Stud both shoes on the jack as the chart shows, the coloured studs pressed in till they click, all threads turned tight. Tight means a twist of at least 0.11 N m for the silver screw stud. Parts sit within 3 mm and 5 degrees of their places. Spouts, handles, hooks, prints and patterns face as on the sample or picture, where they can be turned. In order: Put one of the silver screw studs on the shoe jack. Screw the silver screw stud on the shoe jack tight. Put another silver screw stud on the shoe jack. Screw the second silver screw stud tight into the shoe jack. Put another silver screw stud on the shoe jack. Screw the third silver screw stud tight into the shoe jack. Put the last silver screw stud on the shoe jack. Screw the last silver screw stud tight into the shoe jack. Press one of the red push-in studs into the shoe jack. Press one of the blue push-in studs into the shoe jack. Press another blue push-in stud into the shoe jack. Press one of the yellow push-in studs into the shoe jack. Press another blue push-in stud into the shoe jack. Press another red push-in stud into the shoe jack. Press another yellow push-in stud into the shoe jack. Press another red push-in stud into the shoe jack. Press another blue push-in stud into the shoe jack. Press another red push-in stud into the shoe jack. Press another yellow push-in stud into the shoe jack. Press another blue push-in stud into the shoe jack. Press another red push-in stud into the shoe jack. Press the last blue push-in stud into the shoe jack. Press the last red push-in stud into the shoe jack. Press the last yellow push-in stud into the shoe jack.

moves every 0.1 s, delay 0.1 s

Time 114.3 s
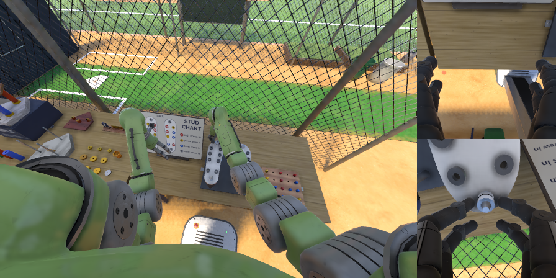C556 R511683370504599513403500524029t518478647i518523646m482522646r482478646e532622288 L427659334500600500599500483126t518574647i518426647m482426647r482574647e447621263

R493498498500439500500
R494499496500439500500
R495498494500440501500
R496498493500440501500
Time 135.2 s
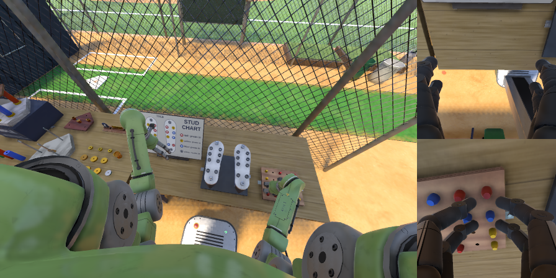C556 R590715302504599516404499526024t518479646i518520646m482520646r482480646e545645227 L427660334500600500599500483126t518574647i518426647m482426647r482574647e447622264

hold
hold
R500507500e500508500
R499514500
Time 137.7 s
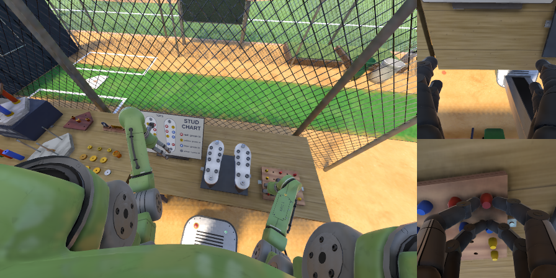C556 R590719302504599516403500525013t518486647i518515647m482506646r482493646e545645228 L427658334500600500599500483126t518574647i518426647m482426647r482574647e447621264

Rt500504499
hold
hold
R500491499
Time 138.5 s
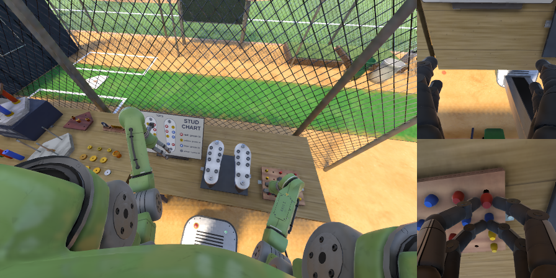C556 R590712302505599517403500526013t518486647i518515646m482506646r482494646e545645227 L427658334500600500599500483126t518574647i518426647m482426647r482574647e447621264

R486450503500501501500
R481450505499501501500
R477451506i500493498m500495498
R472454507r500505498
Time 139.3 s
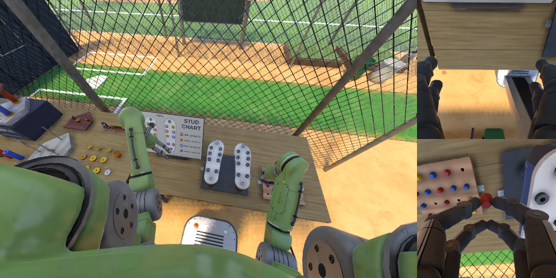C556 R568673307505599515404500528013t518486647i518515646m482506646r482494646e548638229 L427658334500600500599500483126t518574647i518426647m482426647r482574647e447621264

R449487513
R447493513499501501500
R447497513
R447499513
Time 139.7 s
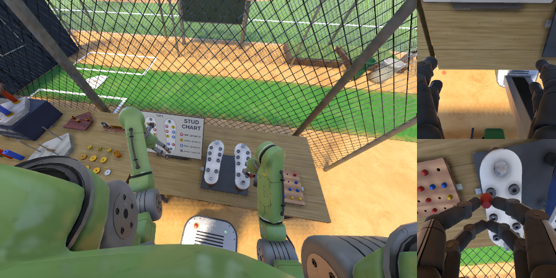C556 R549668312505599515405500530013t518486647i518515647m482506646r482494646e548638233 L427658334500600500599500483126t518574647i518426647m482426647r482574647e447621264

R447499512500501501500
R447500512
R447500513
R448499513500500501500
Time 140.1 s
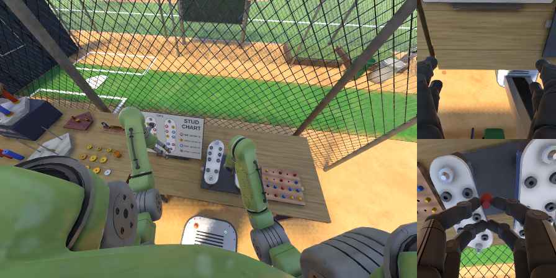C556 R527668318505599514405501531013t518486647i518515647m482506646r482494646e545637242 L427658334500600500599500483126t518574647i518426647m482426647r482574647e447621264

R448500512
R453505511500501501500
R460511510
R475517506500501501500
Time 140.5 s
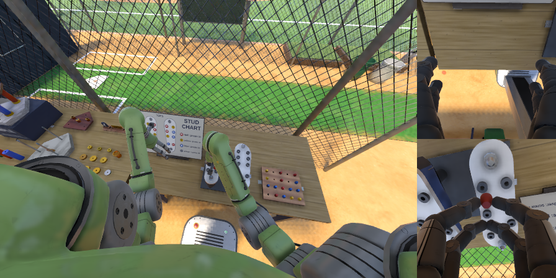C556 R505669323505599514405501532013t518486647i518515647m482506646r482494646e537636253 L427658334500600500599500483126t518574647i518426647m482426647r482574647e447621264

R490519502
R499512500
R501504499
R501500499500500501500
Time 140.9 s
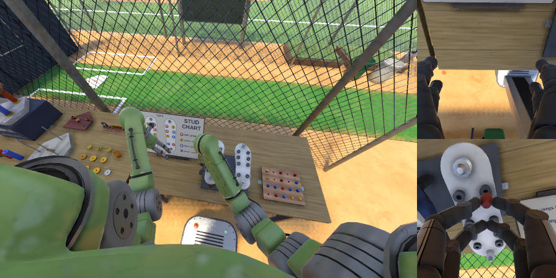C556 R498675325505599513405500533013t518486647i518515647m482506646r482494646e534638255 L427658334500600500599500483126t518574647i518426647m482426647r482574647e447621264

hold
hold
R501503499
R502506499
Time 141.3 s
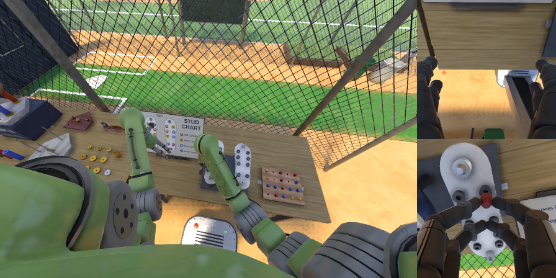C556 R498676325504599513405500533013t518486647i518515647m482506646r482494646e534638255 L427658334500600500599500483126t518574647i518426647m482426647r482574647e447621264

R502507499
R502507499
R501506499
R501506498
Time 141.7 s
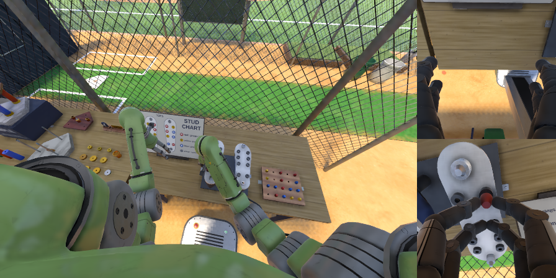C556 R498679325504599513406500533013t518486647i518515647m482506646r482494646e535640254 L427658334500600500599500483126t518574647i518426647m482426647r482574647e447621264

hold
hold
hold
R500503499t500509497i500487495m500488495r500511495
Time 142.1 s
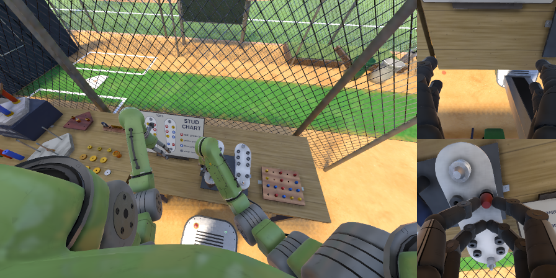C556 R499680325504599513405500533013t518486647i518515647m482506646r482494646e535640254 L427658334500600500599500483126t518574647i518426647m482426647r482574647e447621264

R500506499t500524488i500466481m500468480r500531480
R501509499t500538474i500450459m500453457r500547457
R502511498t500545463i500445444m500448440r500552440
R501510498i500446445
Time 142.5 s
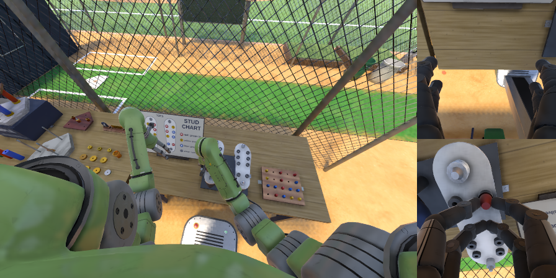C556 R498681326504599513405499533010t518487646i518513645m482504645r482495645e535640255 L427658334500600500599500483126t518574647i518426647m482426647r482574647e447621264

Ri500445446m500449441r500551441
Ri500446447r500551442
Ri500446449
hold
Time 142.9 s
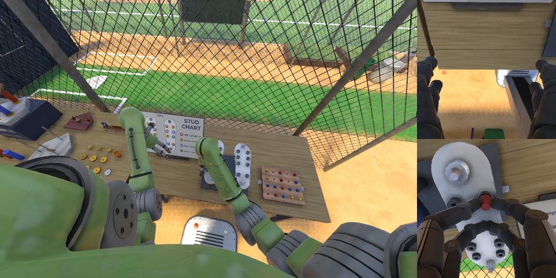C556 R498682326504599513406499533009t518486644i518512644m482504645r482496645e535640255 L427658334500600500599500483126t518574647i518426647m482426647r482574647e447621264

R502504498
R502501498
R501498498
R501496498
R501495498
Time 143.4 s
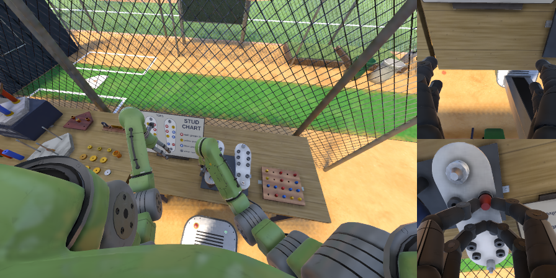C556 R498681325504599513406500533009t518486644i518512644m482504645r482496645e535640254 L427659334500600500599500483126t518574647i518426647m482426647r482574647e447621264

hold
hold
R501498499t500535478i500454465m500456460r500545460
R501499499t500513495i500481492m500481490r500519490
Rt500499500i500500501m500500501r500500501
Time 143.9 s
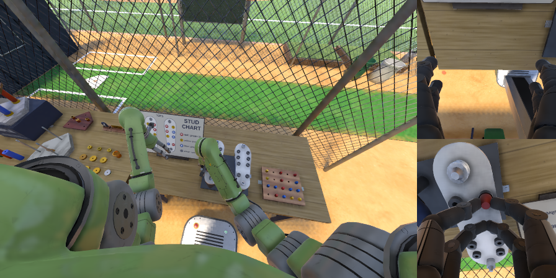C556 R498681325504599513406500533008t518487644i518512644m482504645r482496645e535640254 L427658334500600500599500483126t518574647i518426647m482426647r482574647e447621263

R501498499t500498500i500500499m500501500r500499500
R501495499t500498499i500501499m500501499r500499499
R501492499t500498500i500501499m500501499r500499499
R501485499t500497500i500503500m500502499r500498499
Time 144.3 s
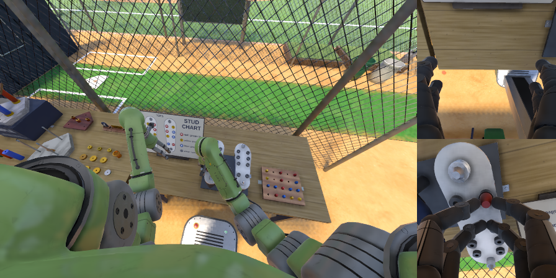C556 R498680325504599513405500533013t518485644i518514645m482507646r482493646e535640254 L427658334500600500599500483126t518574647i518426647m482426647r482574647e447621264

R504478498t500497501m500508500r500492500
R515474497t500497502i500504501m500512501r500489501
R528475496r500490501
R542484494i500503501m500507501
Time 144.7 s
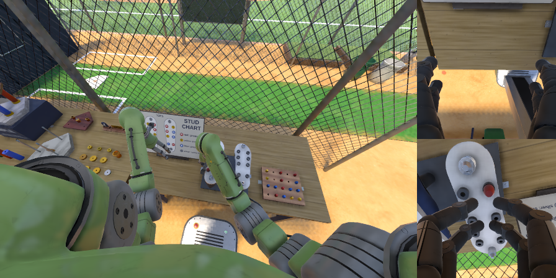C556 R503670325504599513405499533020t518481646i518518645m482515646r482485646e537637254 L427659334500600500599500483126t518574647i518426647m482426647r482574647e447621264

R551494492i500502501
R555499492
R556500492r500499500
R555501492e514498481 Le500501500
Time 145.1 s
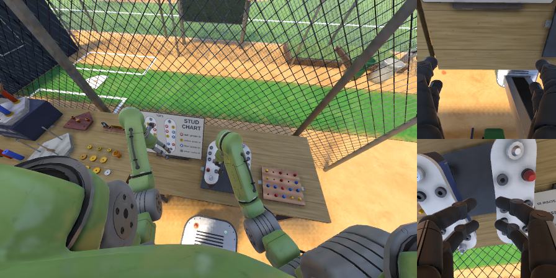C556 R521667323503599513405499533023t518480646i518520646m482520647r482481646e543637248 L427658334500600500599500483126t518574647i518426647m482426647r482574647e447621264

R555501492
R555501492
R555502492
R554504493
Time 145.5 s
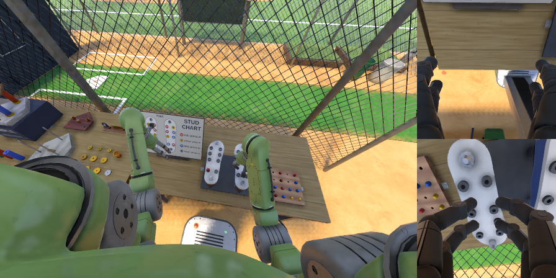C556 R544669320503599513405499533023t518480646i518520646m482520647r482480646e548638241 L427659334500600500599500483126t518574647i518426647m482426647r482574647e447622264

R554507493
R553513492
R551519492
R548525493
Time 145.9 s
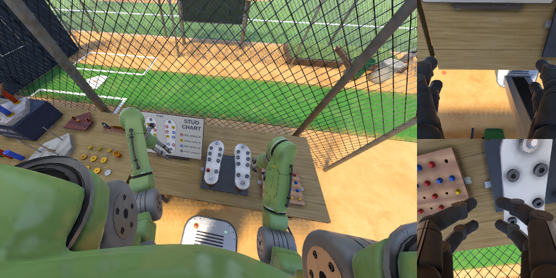C556 R570673316503599513405499533023t518480646i518520647m482520647r482480646e550639239 L427659334500600500599500483126t518574647i518426647m482426647r482574647e447622264

R545530494
R541536494
R538540494
R535541495
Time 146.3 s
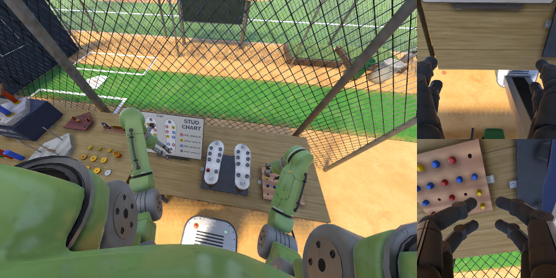C556 R588687314503599513405499533023t518480646i518520647m482520647r482480646e552642239 L427659334500600500599500483126t518574647i518426647m482426647r482574647e447622264

R533542496
R527543496
R519542497
R511535498
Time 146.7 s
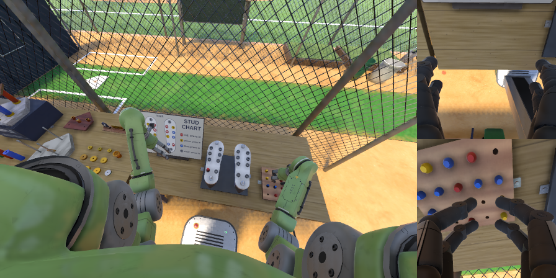C556 R601705312503599512405499533023t518480646i518520647m482520647r482480646e555644242 L427659334500600500599500483126t518574647i518426647m482426647r482574647e447622264

R504525499
R501513499
hold
R499500500
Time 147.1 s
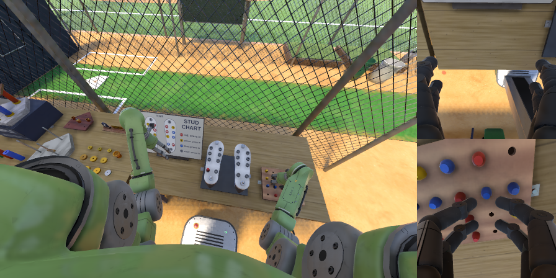C556 R603714312504599513405500533023t518480646i518520647m482520647r482480646e555645242 L427659334500600500599500483126t518574647i518426647m482426647r482574647e447622264

hold
R500501500
R500507500
R499514500
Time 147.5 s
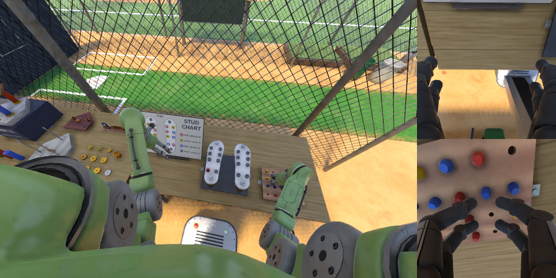C556 R603714312504599513406500533023t518480646i518520647m482520647r482480646e556645242 L427659334500600500599500483126t518574647i518426647m482426647r482574647e447622264

R499515499
R499512499
hold
R500501500
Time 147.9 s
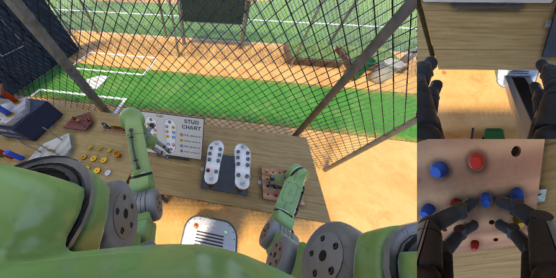C556 R603720312504599513406500533023t518480646i518520647m482520647r482480646e556645243 L427659334500600500599500483126t518574647i518426647m482426647r482574647e447622264

hold
Rt500502500i500497500m500497500r500502500
Rt500504500i500495500m500495500r500504500
Rt500504500
Rt500504500i500495500m500495500r500504500
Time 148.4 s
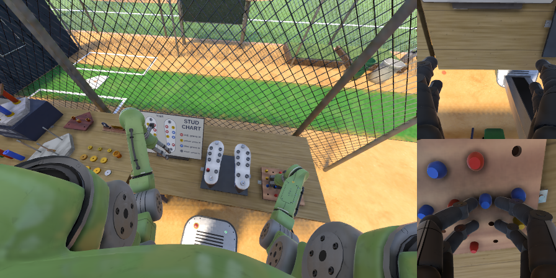C556 R603721313504599513405500533018t518483646i518517647m482517647r482482646e556645243 L427659334500600500599500483126t518574647i518426647m482426647r482574647e447622264

Rt500504500i500495500m500495500r500504500
Rt500499500i500499500m500495500r500504500
Ri500500499m500495500r500504500
Ri500500499m500495500r500504500
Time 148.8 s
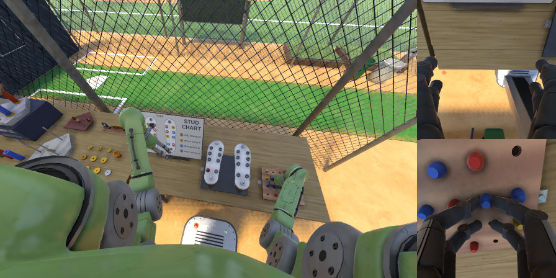C556 R603720313504599513405500533015t518484647i518515647m482511647r482487646e556645243 L427659334500600500599500483126t518574647i518426647m482426647r482574647e447622264

Rm500495500r500504500
Rm500495500r500504500
Rr500504500
Rr500504500
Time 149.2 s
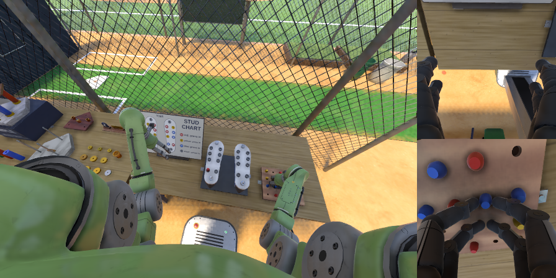C556 R603721313504599513405500533016t518483646i518516646m482506647r482491646e556645243 L427659334500600500599500483126t518574647i518426647m482426647r482574647e447622264

Rr500503500
Rt500504499i500494498m500493497r500505498
Rr500506497
Rt500504499
